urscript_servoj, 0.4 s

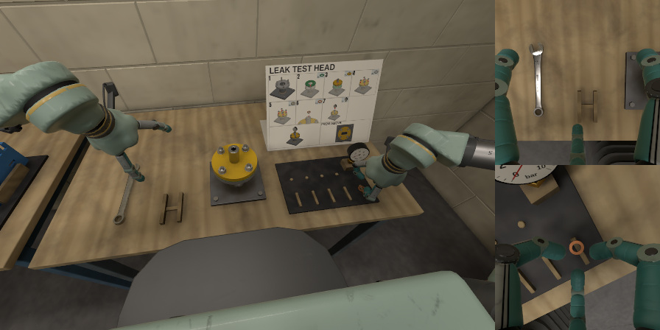R joints 106 81 -126 129 -142 85 -1, 375 -434 872, 22 -15 -96, -85 -51 -12, 32, tips 0 -24 133, 21 12 133, -21 12 133. L joints 108 51 -100 132 -137 97 -7, 478 214 1030, 48 0 -88, 43 -87 23, 142, tips 0 82 147, 71 -41 147, -71 -41 147. Torso joints 359. Base. Head -8 52. Camera 99 -12 1387, 61 -9 -79, -14 -99 0
servoj([1.8553, 1.4201, -2.2002, 2.2431, -2.4723, 1.4799, -0.0231]) # right
rq_move(198) # right
set_thumb([0.000, -0.024, 0.133]) # right
set_index([0.021, 0.012, 0.133]) # right
set_middle([-0.021, 0.012, 0.133]) # right
servoj([1.8843, 0.8908, -1.7510, 2.3033, -2.3930, 1.6930, -0.1244]) # left
rq_move(0) # left
set_thumb([0.000, 0.082, 0.147]) # left
set_index([0.071, -0.041, 0.147]) # left
set_middle([-0.071, -0.041, 0.147]) # left
set_torso([0.359])
set_base([0.000, 0.000, 0.0000])
set_head([-0.1423, 0.9002])

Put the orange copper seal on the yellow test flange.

servoj([1.8046, 1.3497, -2.1807, 2.0140, -2.1213, 1.4064, -0.2396]) # right
rq_move(197) # right
set_index([0.021, 0.013, 0.132]) # right
servoj([1.8847, 0.8911, -1.7509, 2.3046, -2.3931, 1.6938, -0.1237]) # left
rq_move(1) # left
set_middle([-0.070, -0.041, 0.146]) # left
